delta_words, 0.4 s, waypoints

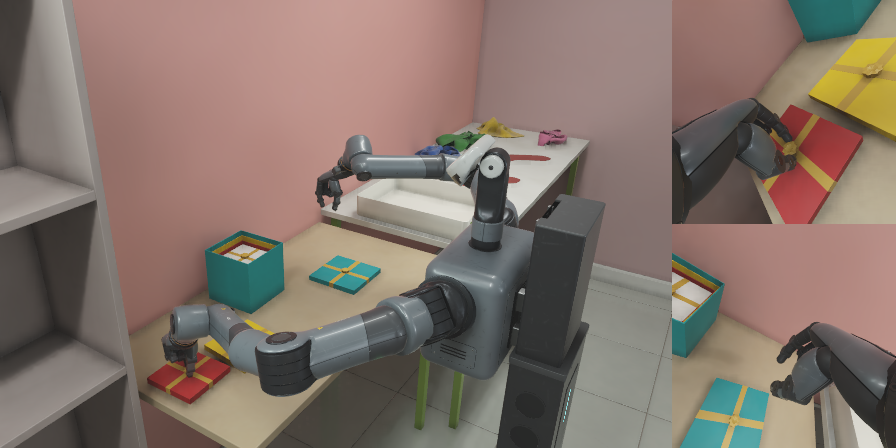R -16 706 1691, 0 100 0, -70 0 72, 16, tips 17 24 123, 26 69 125, 6 43 75, -13 40 66. L -355 910 1155, 0 100 0, 57 0 -82, 9, tips 16 -27 123, 25 -63 125, 6 -44 69, -13 -40 62. Base. Camera 1698, 0 42 91, 100 -1 0

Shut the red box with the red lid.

R right 0 tipaway 0 open 1t500500500i500500500m500500499r500500500 L right 1 up 32 away 4 close 9t501496499i500503499m500500500r500500500 B500500500
